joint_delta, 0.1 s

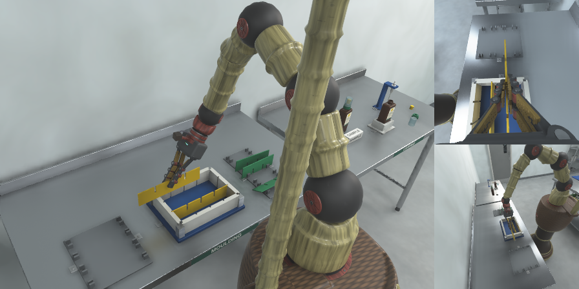R joints -4 34 24 98 56 44 35, 545 194 152, -11 56 -82, 98 19 0, 3. Torso joints 424. Base. Camera -391 543 1052, 70 -39 -59, -44 -89 6

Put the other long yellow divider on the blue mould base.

R556515494483452520492497 B500500500
